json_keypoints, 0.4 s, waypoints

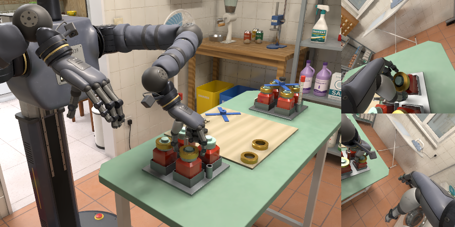R 489 -225 286, 1 0 -100, 94 34 0, 96, tips 15 -12 123, 21 106 124, 4 106 125, -13 107 122, -28 104 102. L 571 31 110, 1 -1 -100, -95 -30 0, 41, tips 15 -8 124, 15 -85 125, 6 -43 74, -10 -40 66, -21 -39 60. Base. Camera 990 -634 557, -54 74 -39, 81 59 -1
{"right": {"points": [488.8, -224.8, 406.4, 434.9, -244.7, 286.2, 544.0, -205.3, 286.7], "thumb": [14.9, -12.0, 123.1], "index": [21.1, 105.6, 124.2], "middle": [3.9, 106.3, 125.3], "ring": [-12.5, 106.7, 121.6], "little": [-28.2, 104.4, 102.2]}, "left": {"points": [570.0, 31.6, 229.6, 541.7, 21.5, 109.5, 600.0, 40.1, 109.8], "thumb": [14.8, -7.9, 124.4], "index": [15.4, -85.0, 125.3], "middle": [6.2, -43.3, 74.1], "ring": [-9.6, -40.2, 66.0], "little": [-21.4, -39.0, 59.8]}, "base": [0.0, 0.0, 0.000]}

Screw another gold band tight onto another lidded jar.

{"right": {"points": [489.1, -224.8, 406.9, 435.2, -244.6, 286.6, 544.3, -205.3, 287.2]}, "left": {"points": [570.8, 31.4, 230.7, 556.8, 7.9, 110.7, 584.9, 54.7, 110.7], "thumb": [14.8, -12.1, 124.4], "index": [14.8, -79.3, 125.3], "middle": [6.3, -43.4, 74.0], "ring": [-9.6, -40.3, 66.0], "little": [-21.2, -39.0, 59.8]}}
